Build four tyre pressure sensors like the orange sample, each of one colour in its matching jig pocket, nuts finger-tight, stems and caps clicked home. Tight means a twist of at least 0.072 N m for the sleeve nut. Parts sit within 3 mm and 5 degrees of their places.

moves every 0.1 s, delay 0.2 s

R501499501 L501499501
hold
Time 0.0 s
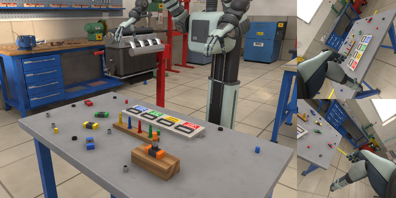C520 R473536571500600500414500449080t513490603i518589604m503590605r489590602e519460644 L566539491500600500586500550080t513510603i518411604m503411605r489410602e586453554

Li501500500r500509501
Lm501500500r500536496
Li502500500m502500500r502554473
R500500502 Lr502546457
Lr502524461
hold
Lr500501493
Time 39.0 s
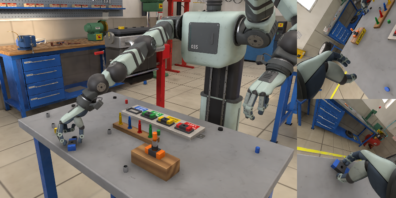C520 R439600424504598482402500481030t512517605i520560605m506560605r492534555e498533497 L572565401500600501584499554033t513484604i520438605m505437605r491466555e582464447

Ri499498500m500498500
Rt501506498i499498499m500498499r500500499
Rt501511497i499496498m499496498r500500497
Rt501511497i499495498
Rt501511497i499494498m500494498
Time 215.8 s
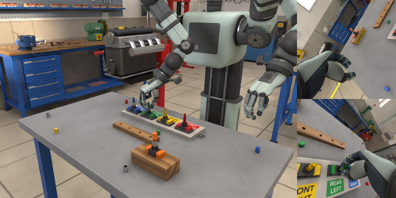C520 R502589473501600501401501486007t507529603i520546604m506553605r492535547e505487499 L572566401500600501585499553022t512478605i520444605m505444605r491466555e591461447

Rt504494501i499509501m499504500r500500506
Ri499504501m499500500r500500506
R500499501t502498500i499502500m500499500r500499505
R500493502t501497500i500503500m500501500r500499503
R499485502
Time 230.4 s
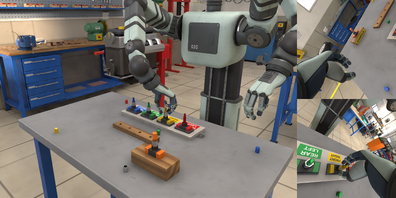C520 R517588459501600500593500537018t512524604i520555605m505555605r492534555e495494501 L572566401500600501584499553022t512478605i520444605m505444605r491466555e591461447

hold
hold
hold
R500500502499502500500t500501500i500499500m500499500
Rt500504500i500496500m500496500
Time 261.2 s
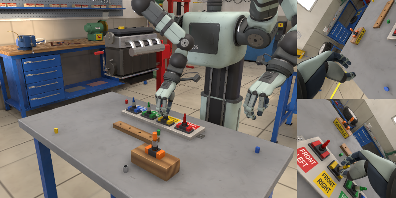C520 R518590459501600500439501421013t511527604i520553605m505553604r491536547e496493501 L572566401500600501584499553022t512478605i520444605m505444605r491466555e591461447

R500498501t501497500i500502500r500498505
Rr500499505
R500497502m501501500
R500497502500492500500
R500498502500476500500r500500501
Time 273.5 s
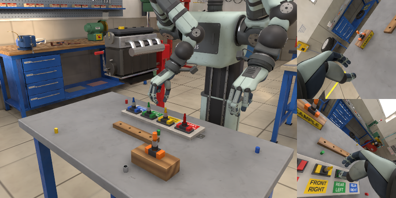C520 R510579465500600500407500463022t512522604i520556605m505557605r492534555e507480503 L558562399500600501575499566028t512481605i520440605m506440605r491466555e578461456

R461492534500488500500 L447508495499483501500e484511503
R462491533500488500500 L448506495499482501500e489512496
R461491534501487500500 L447506495499482500500e485517493
R460492534501487500500 L447507494499483500500e481524490
R460493534500488500500 L447507494499483500500e478530491
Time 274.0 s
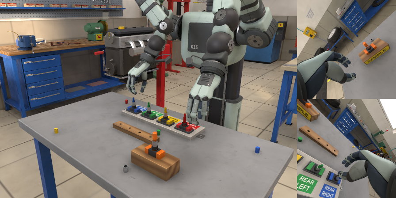C520 R489575482501600500418501443022t512522604i520556605m505557605r492534555e484474524 L529567396500600501551499586028t512481605i520440605m506440605r491466555e564467461

R460492534500487500500 L447508494500483500500e475538491
R461491533500487500500 L448510495499483500500e473546491
R462491533500487500500 L451514495499483500500e470557494
R463492532500488500500e499551579 L460521496499484501500
R464492530500488500500e506554566 L467529496499487501500
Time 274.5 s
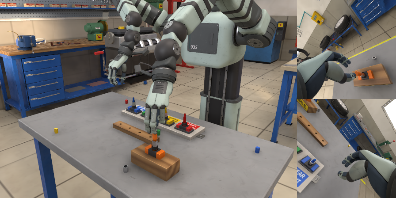C520 R468570499501600500433501426022t512522604i520556605m505557605r492534555e465483570 L501571393500600501523499597028t512481605i520440605m506440605r491466555e553483456

R465492530501488500500 L475538497499493501500
R468493528501488500500 L484543499
R476494522500491501500 L493536500
R484496515500494501500 L498524501
R493497508 L501511501
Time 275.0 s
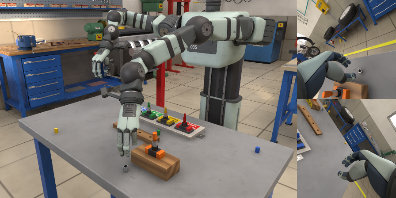C520 R447567515502600500451501413022t512522604i520556605m505557605r492534555e469512604 L485590391500600501504499600028t512481605i520440605m506440605r491466555e543523456

hold
hold
hold
hold
hold
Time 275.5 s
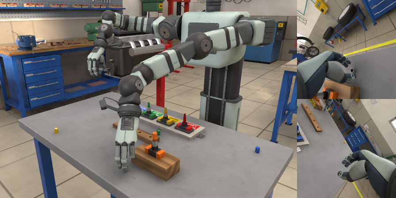C520 R444566518501600500454501411022t512522604i520556605m505557605r492534555e469514605 L484595391499600500504500600028t512481605i520440605m506440605r491466555e543527456

R502498500 L505498500
hold
hold
R502499500 L503498501
hold
Lt500498500i500501500m500502500
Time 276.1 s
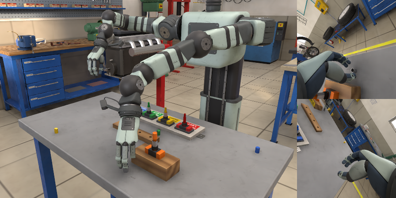C520 R444566518501600501454501411022t512522604i520556605m505557605r492534555e469514605 L485595391499600500504500600028t512481605i520440605m506440605r491466555e543526456

L504503500501499500500t500494500i500504500m500505500
L505508500501499499500i500508500m500508500
L505511501t500494500i500510500m500505500
L504509502t500495500i500505500m500506500
L503505501t500495500i499505500m500505500
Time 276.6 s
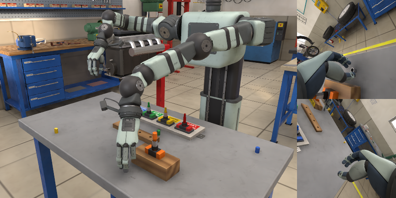C520 R444566518501600500454501411022t512522604i520556605m505557605r492534555e469514605 L485596390500600501503499600020t512477605i520444605m506444606r491466555e544529456

Lt500498499i499501499m500501499
Lt501494498i499504499m500503498r500500499
Lt501490497i499506499m499504498r500500497
hold
L503498501t500494498i500504499m500503499
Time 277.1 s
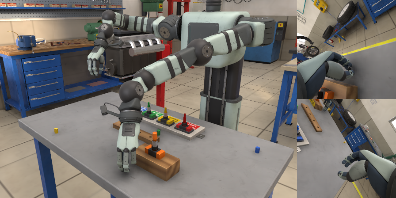C520 R444566518501600500454501411022t512522604i520556605m505557605r492534555e469514605 L485599390500600501503499600009t513471604i520451605m506449605r491466555e545533456

L503492501r500500498
L504485501r500500498
L505474502r500500498
L507467504
L510465508500499500500r500499498
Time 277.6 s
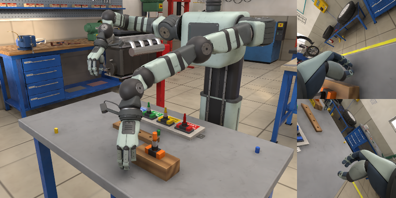C520 R444566518501600501454501411022t512522604i520556605m505557605r492534555e469514605 L485596390500600501503499600007t513471604i520452605m505450605r491466551e543525456

L513467512
L516472516500493500500t500493498i499503499m500504499r500499498
L518478518500486500500r500499498
L519485520501482500500t500492498i499504499
L521489521501481500500t501491497i499505498m499505498
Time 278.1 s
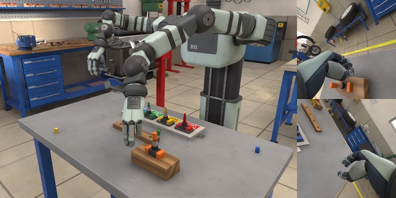C520 R444566518501600500454501411022t512522604i520556605m505557605r492534555e469514605 L489580395500600501500499600007t513471604i520452605m506450605r491465549e544504458

L524492525500481500500r500499499e500488507
L526495528500481499500t501491497e501492503
L528497529500481499500e502493501
L528498529501481499500e502493501
L528498530501481500500e502490503
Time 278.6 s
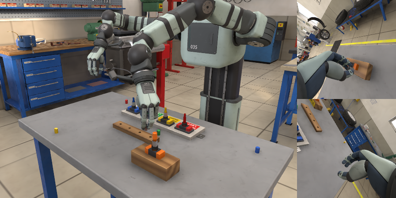C520 R444566518501600501454501411022t512522604i520556605m505557605r492534555e469514605 L500575407500600501467499595006t513470604i520453605m505450605r491464547e544495462

L528497530500480500500e502490505
L528498530500480499500
L527498529501481499500
L527498529501481500500e504488504
L528498529500481500500e504486506
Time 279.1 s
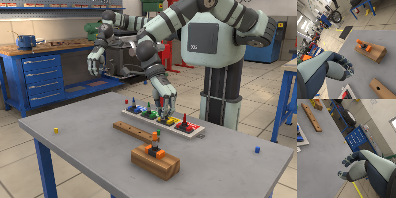C520 R444566518501600500454501411022t512522604i520556605m505557605r492534555e469514605 L513574423500600501437499578006t513470604i520453605m505450605r491463547e547489462

L528497530500481499500e505487505
L527498530501481499500e506489502
L526501528501481499500e506493497
L523504525500483500500e505496494
L517510517500488500500e501501497
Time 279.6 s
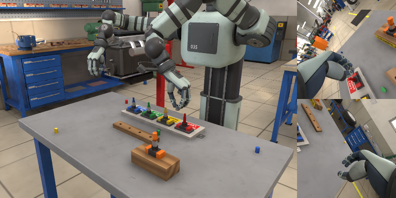C520 R444566518501600500454501411022t512522604i520556605m505557605r492534555e469514605 L526573438500600501415500553006t513470604i520453605m505450605r491463547e550482463

L509514508
L504511503
hold
hold
hold
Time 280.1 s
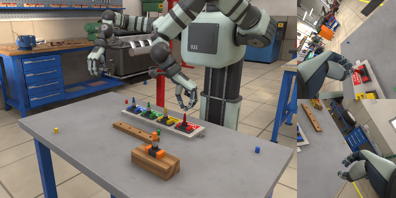C520 R444566518501600501454501411022t512522604i520556605m505557605r492534555e469514605 L533577446500600501407500537006t513470604i520453605m505450605r491463547e551482461

hold
hold
L501501500
L500501500
hold
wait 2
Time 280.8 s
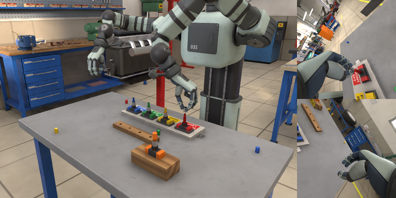C520 R444566518501600500454501411022t512522604i520556605m505557605r492534555e469514605 L532578445500600501407500538006t513470604i520453605m505450605r491463547e551482461

L502501499500500499500
L502503499499500498500t500492497m500505497
L502504500
L501503500
L502503500
L502504500
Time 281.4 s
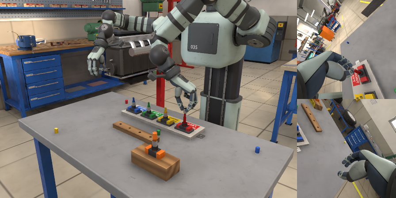C520 R444566518501600500454501411022t512522604i520556605m505557605r492534555e469514605 L533579445502600501407502537006t512470604i520453605m505451604r491463547e550484462

L502505500
L501505500
L501504500
L502503500
L502502500
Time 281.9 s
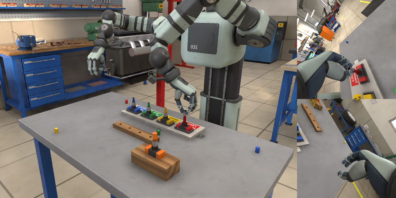C520 R444566518501600500454501411022t512522604i520556605m505557605r492534555e469514605 L533581445502600501407502538006t512470603i520453605m505451604r491463547e549485462

hold
hold
hold
L501500501
L501501501500500501500
L502503501
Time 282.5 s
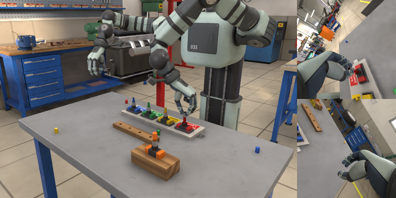C520 R444566518501600500454501411022t512522604i520556605m505557605r492534555e469514605 L533582445502600501407502537006t512470603i520453605m505451604r491463547e549486461

L502505500
L502508500
L502510500
L502510500
L501508500
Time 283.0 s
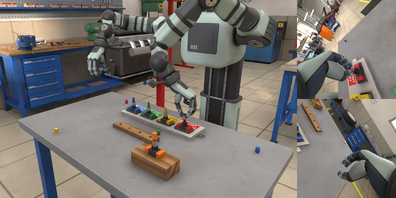C520 R444566518501600500454501411022t512522604i520556605m505557605r492534555e469514605 L533585445502600501407501537006t512470603i520453605m505451604r491463547e548488461

L501505500
Li498505498m501504499
hold
hold
L502501501501508500500
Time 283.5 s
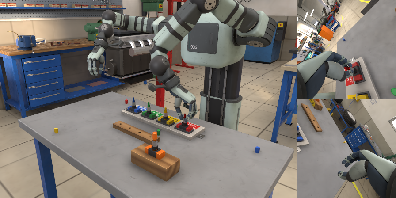C520 R444566518501600500454501411022t512522604i520556605m505557605r492534555e469514605 L532588445501600500407501537006t512471603i520453605m505451604r491463547e547490460

L502502501501517500500
L502502501501533501500e502492504
L502502501501547501500e505490499
L502502501501554500500e507489496
L502501501501556500500
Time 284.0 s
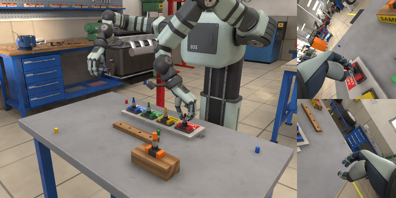C520 R444566518501600500454501411022t512522604i520556605m505557605r492534555e469513605 L532588445501600501431500572006t512471603i519454604m506450605r491463547e549486461

L502502501501556500500e512489491
L503502501501557500500e516493480
L503502501501557500500
L503502501501556501500
L503502501501548501500e531490472
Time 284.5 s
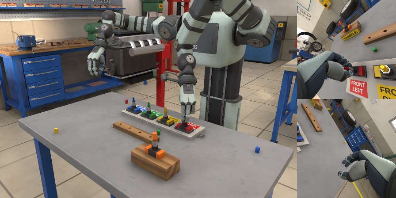C520 R444566518501600500454501411022t512522604i520556605m505557605r492534555e469513605 L532588446502600501514499599006t513471603i519454604m506451605r491463547e554481457

L503502500501541500500e532488477
L502501500501538500500e534489479
L502501500501536500500e535493477
L502501500501536501500e537499474
L502500499501537501500e535504474
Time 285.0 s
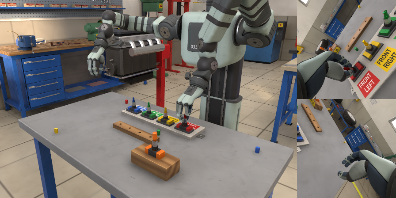C520 R444566518501600500454501411022t512522604i520556605m505557605r492534555e469513605 L532588446502600501583498555006t513471603i519454604m506451605r491463547e573475443

L502500499501543501500e531507477
L502500499501549501500
L501500499501554501500t499491498i500504499m499504498
L501500499501557501500
L502500499501557501500
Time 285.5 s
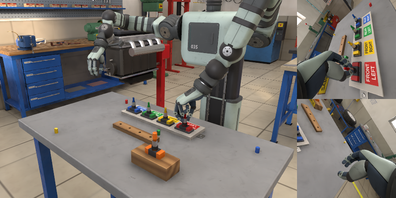C520 R444566518501600500454501411022t512522604i520556605m505557605r492534555e469513605 L532588446502600501599498490006t513471603i519454604m506451605r491463547e585476434

L502501499501557501500
L501501500501557501500
L501501500501557500500
L501501500501557500500
L501501500501557500500
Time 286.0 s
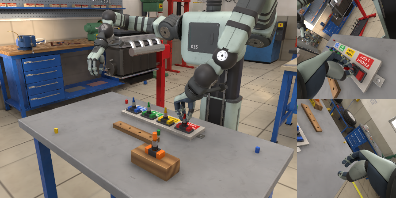C520 R444566518501600501454501411022t512522604i520556605m505557605r492534555e469514605 L533588445501600501545500411006t513470604i520454605m505450605r491463547e579482433

L501500500501556500500
L501500500501556500500
L501501500501553500500
L501501501501549500500
L502500501500534500500
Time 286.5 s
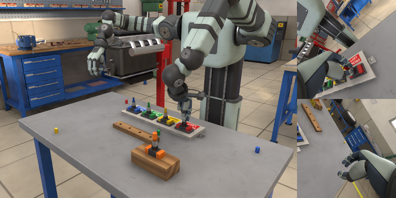C520 R444566518501600501454501411022t512522604i520556605m505557605r492534555e469514605 L532589445501600501450502413005t512470604i520454605m505450605r491463547e558488445

L502500501500516500500
hold
hold
hold
Lt500495498i499502499m500503499
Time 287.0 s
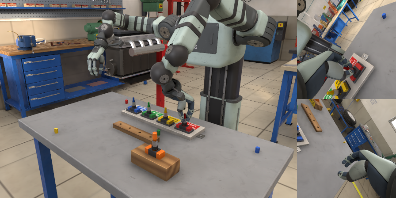C520 R444566518501600500454501411022t512522604i520556605m505557605r492534555e469513605 L533589445501600501421502439005t512470604i520454605m505450605r491463547e548490459

L501499501500500501500t500499500i500501500m500501500
Lt500501500i500499500m500499500
R502499500 L501498500
L500497501t500501500i500499500m500499500
L500496501500497501500i500498500m500499500
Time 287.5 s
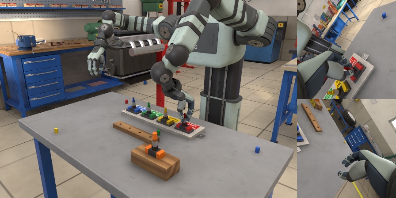C520 R444566518501600500454501411022t512522604i520556605m505557605r492534555e469514605 L533589445501600501421501439008t512472604i520453605m505449605r491463547e548489459

L501497500500483501500t500504500i500496500m500496500
L502499499500467501500t500503500
L503500499500455500500
L503500499501449500500m500500499
L502499499501447500500m500501500e543493462
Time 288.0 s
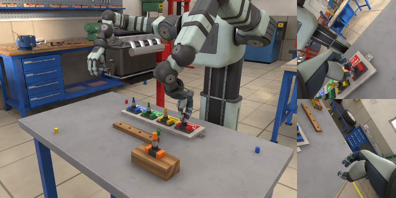C520 R444566518501600500454501411022t512522604i520556605m505557605r492534555e469513605 L532588446499600501444500417015t512475604i520449605m505445605r491463547e553488452

L501499500500447500500i500497500r500502503
L501499501500447500500t500501500m500500501r500501504
L502499501500447500500r500501504
L502499500500447500500r500501505
L502500500500446500500i500499500r500501504
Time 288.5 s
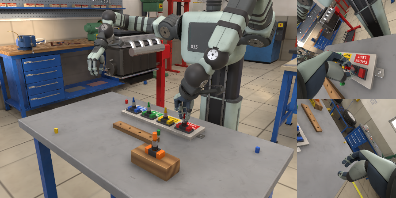C520 R444566518501600500454501411022t512522604i520556605m505557605r492534555e469514605 L532587445500600501534501406017t512475604i520446605m505446605r491465550e574483435

L502500501500447500500r500501504
L502499501500447500500m500499500
L501499500500447500500
L501500500500448500500
L501500500499454500500e481492515
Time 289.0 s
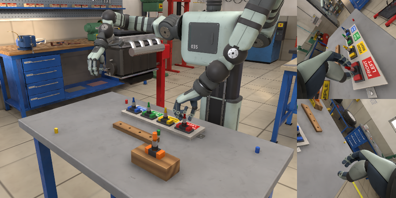C520 R444566518501600501454501411022t512522604i520556605m505557605r492534555e469514605 L533587445500600502597500474018t512476604i520445605m505445605r491466555e588478432

L501499501499460500500e473492520
L501499501500463500500
L501499500500465500500
L501500501500466500500e456497540
L500500501499466500500e465506529
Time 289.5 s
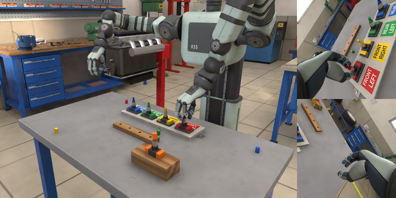C520 R444566518501600501454501411022t512522604i520556605m505557605r492534555e469514605 L533587446500600502585499553018t512476604i520445605m505444605r491466555e572472446

L501500500500461500500e470514519
L502500499500456500500e470515521
L502500500500452500500e472513524
L501500501499449499500e478517513
L500500501500448499500
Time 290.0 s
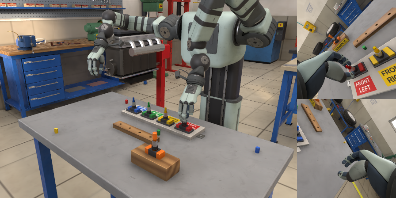C520 R444566518501600501454501411022t512522604i520556605m505557605r492534555e469513605 L533587446500600502539499592018t512476604i520445605m505444605r491466555e559475456

L501500500500452500500
L501500500500465500500
L502499501500482500500
hold
L502500500
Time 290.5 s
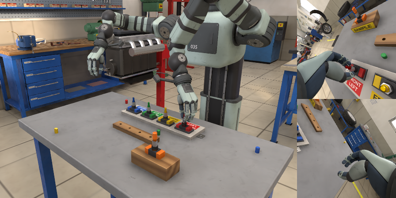C520 R444566518501600501454501411022t512522604i520556605m505557605r492534555e469513605 L532587446499600501464499593018t512476604i520445605m505444605r491466555e551482460

hold
Lt500497501i500502501m500504500
L500500499500500499500t500496501i500504501m500505500
L499500498t500495500i500504500m500505500
L500500499t500497499i500502499m500501499
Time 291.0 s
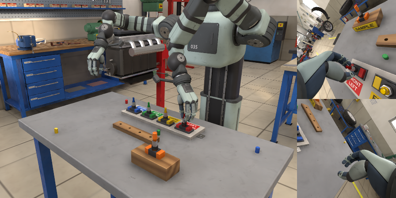C520 R444566518501600500454501411022t512522604i520556605m505557605r492534555e469513605 L533588446500600501462499593016t512475605i520446605m505446606r491466555e551483460

Lt501493498i500504499m500503499
Lt501489497i499505499m500505498r500500497
L502500500499504501500t501488496i499507498m500506498
L502501500499510501500
L502502500500524500500r500500498e504497497
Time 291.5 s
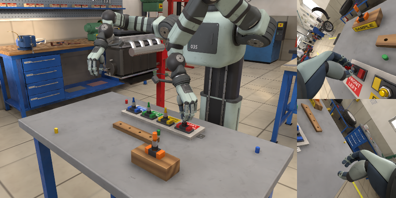C520 R444566518501600501454501411022t512522604i520556605m505557605r492534555e469513605 L532588446500600501464499593007t513470604i520449605m505451605r491466553e551483460

L502502499501541500500t501490497r500500498
L502502499501552500500r500500498
L502501499501556500500
L502501500500553500500r500499498e529491469
L502502499500544501500e531490472
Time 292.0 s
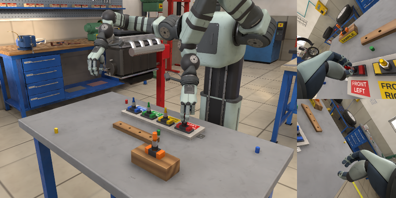C520 R444566518501600500454501411022t512522604i520556605m505557605r492534555e469513605 L533588446501600501534499594006t513470604i520450605m505451604r492466550e557478455

L501502499501538501500e532489477
L501501500501536500500t500490497r500499498e534491477
L501501500500536500500e533497475
L501501499500536501500e535503472
L501500499501538501500
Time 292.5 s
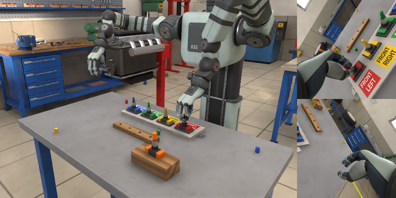C520 R444566518501600500454501411022t512522604i520556605m505557605r492534555e469513605 L533588445501600500587499549006t513470604i520450605m505451604r491464548e574474443

L501500499501543501500
L501500498501549501500
L500501498501554501500
L500501499500556501500
L500501499500558500500
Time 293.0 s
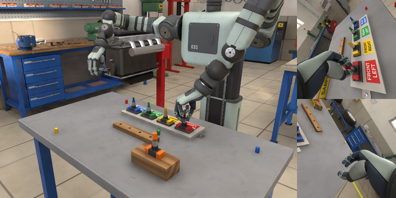C520 R444566518501600500454501411022t512522604i520556605m505557605r492534555e469514605 L532588445500600501596500473006t513469604i520450605m505451604r491464547e588479432

L501501499500558500500
L501501500501557500500
L501501500501557500500
L501501500500557500500
L501501500500557500500
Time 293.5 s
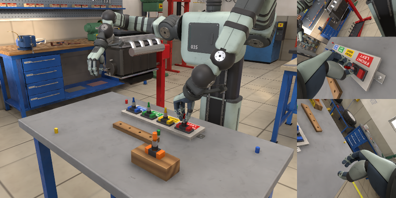C520 R444566518501600501454501411022t512522604i520556605m505557605r492534555e469514605 L532588445500600501538501407006t513469604i520450605m505451604r491464547e579483433

L501501500500553500500
L501501500500547500500
L501501500500530500500
L501501500499513499500
hold
